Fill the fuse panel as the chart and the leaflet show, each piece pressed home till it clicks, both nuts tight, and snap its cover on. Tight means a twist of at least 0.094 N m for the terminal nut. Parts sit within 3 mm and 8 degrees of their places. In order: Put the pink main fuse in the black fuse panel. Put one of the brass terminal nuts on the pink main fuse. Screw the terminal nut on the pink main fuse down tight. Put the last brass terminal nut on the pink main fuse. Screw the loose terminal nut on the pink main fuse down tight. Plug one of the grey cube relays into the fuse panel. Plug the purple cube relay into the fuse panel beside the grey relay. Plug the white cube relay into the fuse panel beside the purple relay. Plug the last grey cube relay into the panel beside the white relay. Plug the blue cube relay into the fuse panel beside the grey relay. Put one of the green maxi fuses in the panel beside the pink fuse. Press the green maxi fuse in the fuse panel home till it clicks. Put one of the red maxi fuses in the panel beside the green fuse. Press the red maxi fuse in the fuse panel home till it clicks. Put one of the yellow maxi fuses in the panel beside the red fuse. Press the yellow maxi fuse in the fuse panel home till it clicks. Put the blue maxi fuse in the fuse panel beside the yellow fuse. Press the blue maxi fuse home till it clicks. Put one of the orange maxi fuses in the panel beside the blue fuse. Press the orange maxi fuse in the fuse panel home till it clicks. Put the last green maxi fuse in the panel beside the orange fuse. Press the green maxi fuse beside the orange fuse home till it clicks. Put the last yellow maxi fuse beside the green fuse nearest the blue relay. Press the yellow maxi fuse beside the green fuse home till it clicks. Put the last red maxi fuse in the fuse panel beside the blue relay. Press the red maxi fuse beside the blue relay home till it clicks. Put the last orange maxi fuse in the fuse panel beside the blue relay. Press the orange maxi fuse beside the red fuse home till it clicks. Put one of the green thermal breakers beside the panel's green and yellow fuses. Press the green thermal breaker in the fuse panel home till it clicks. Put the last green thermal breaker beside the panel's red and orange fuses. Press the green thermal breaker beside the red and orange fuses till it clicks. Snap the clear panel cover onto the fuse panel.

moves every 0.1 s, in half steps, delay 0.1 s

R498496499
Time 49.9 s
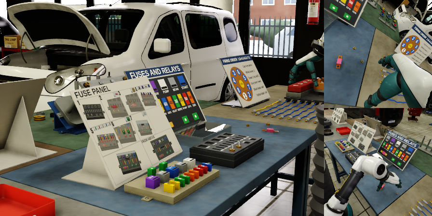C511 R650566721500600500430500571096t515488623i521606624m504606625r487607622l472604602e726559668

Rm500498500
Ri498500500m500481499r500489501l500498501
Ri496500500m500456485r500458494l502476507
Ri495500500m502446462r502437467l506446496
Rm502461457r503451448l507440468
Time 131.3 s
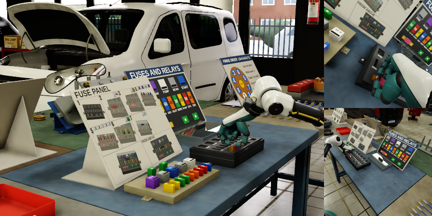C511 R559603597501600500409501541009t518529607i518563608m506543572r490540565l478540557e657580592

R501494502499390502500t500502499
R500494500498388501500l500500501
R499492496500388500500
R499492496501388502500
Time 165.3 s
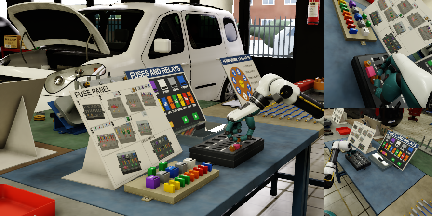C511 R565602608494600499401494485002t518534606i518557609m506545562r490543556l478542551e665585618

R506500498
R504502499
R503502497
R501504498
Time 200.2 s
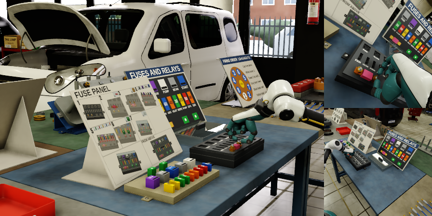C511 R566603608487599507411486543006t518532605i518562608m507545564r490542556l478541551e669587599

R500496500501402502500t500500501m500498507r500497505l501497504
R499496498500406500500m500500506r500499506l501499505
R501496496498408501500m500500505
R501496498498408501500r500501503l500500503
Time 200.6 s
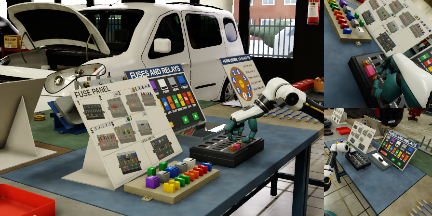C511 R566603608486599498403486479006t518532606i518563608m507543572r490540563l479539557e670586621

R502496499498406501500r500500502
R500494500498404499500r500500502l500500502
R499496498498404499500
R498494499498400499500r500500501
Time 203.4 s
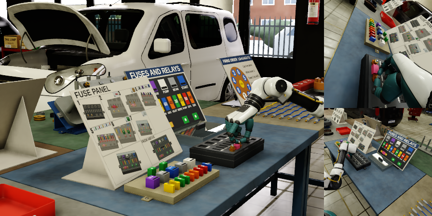C511 R565604608487599493412485455001t519535606i518560608m507543566r490540559l479540554e668583630

R505498496502594499500
R505498496502594501500t500510495m500501498r499501499l500501498
R505498496502592501500
R503498497502598499500
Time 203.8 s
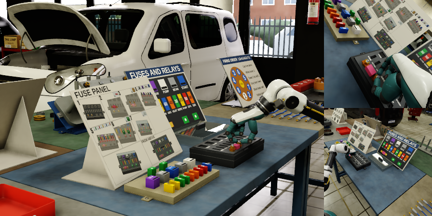C511 R566604608485599502403485518001t519536605i518560608m507544563r490542557l478541551e671588608

R503498497502606499500t500509496m500501499r500501499
R503498497502612499500
R501498496502618499500
R501498498502596499500
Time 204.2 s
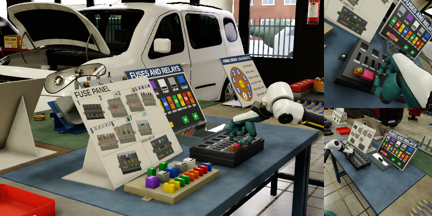C511 R567604608492599511443486581002t519535605i518559608m507545562r490542556l478541551e662582590

R501498498502550501500
R502498499502516499500
hold
hold
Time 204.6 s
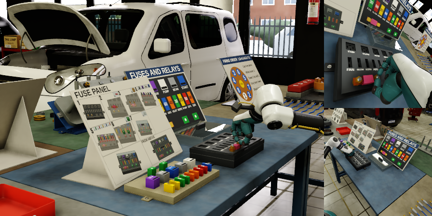C511 R567604608494599514462485591002t518535606i518559608m507545562r490542556l478541551e657579587

R502496499500498500500t501507497i502491495
R502494499500488500500t500502499i501497498
R500490500500448500500t500499500i500501500
R500488500500408500500t500497500i500503500
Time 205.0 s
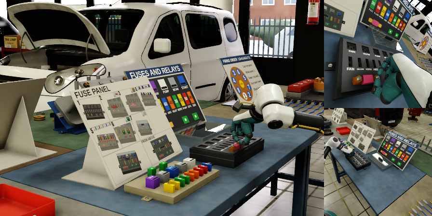C511 R566604608493599513450485585002t518534606i519559607m507545562r490542556l478541551e660581589

R502488501500390500500i499503500
R503492503501390502500i499503500m500500501r500500501
R500494500501396502500m500499505r500498503l501498503
R499496498501402502500m500499506r500498506l501498505
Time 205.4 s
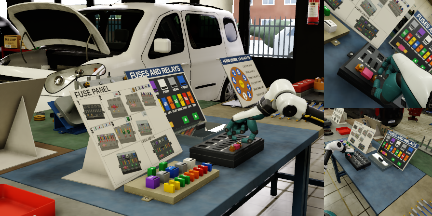C511 R566603608486599504405485527006t518532606i518563608m507545564r490542557l478541552e670588604

R499496498500406500500m500500506r500499504l500499504
R501496498500406500500t500499501m499500506r500500502l500500502
R501496498498406501500m499499505r500500502l500500502
R501496498498406499500m500500502
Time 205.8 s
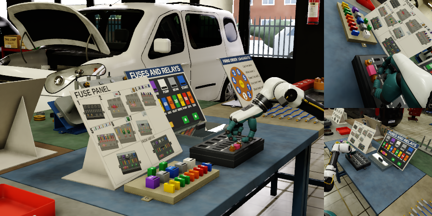C511 R566603608486599496408486464007t518532606i518563608m506544572r490541562l478539556e669584627

R499494498498404499500m500500502r500500502l500500502
R499494498498404499500r500500502l500500502
R498494499498400501500r500500502
R498494499498398501500r500500502
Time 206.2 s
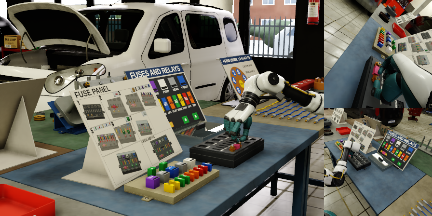C511 R566603607493599489450486414007t518531607i518563608m506543574r490540565l478539559e657574637

R499496498498408499500l501500501
R503500495498424499500
R503502497500436500500
R503502497500442500500
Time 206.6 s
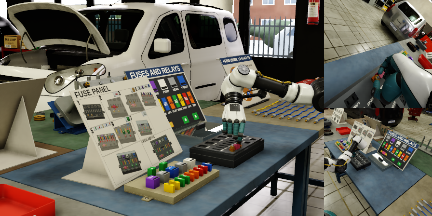C511 R565604607500599485504485401007t518531607i518563608m506543574r490540566l479539559e639562628

R503498497500460500500
hold
R504496499502496499500
hold
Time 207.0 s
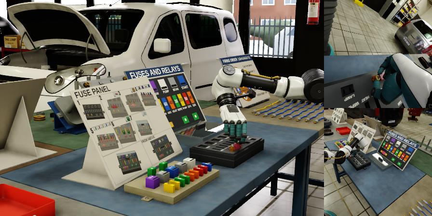C511 R566605607503599485522485404007t518531607i518563608m506543574r490540566l479539559e633555623

hold
hold
R503496497500502500500t500505500i501495500
R504496499500504500500
R504496499500506500500i501495500
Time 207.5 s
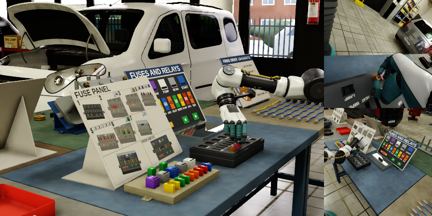C511 R566604607504599486521485403004t518533607i518561608m506543574r490540566l479539559e633556623

R504496499500508500500t500498499i501495500
R504498499501530502500t500502497i500496497r500500499
R502498501501552502500t501507495i501492495m500500497r500500497l500500497
R505498503500566500500t501512494i502490493
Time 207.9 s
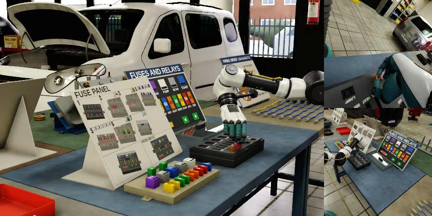C511 R565604607501599486507486401003t517533606i518558608m506544574r490540565l479539559e640563629

R505498503500576500500m500500497r500500497
R504498501500592500500t501512494i502487493m500500497r500500497l501501498
R506498500500602500500m500500497l501501498
R506498500499604502500m500500497r500500497l501501498
